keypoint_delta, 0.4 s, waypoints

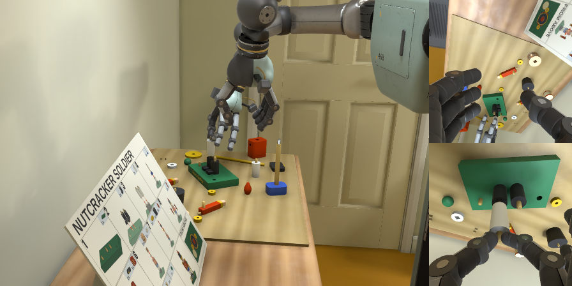R 4 449 1398, -39 91 -13, 41 5 -91, 3, tips 0 -12 145, 23 78 145, 0 8 145, -23 79 145. L 68 288 1010, -5 97 24, -99 -1 -17, 45, tips 0 33 145, 23 -30 146, 0 -30 146, -23 -30 146. Base. Camera 590, 1 32 95, 100 -2 0

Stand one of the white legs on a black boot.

R498516500503499496499499505t500510496i500500500m500486495r500500500 L500500500505500500496500499t500499500i500500500m500500500r500500500 B500500500
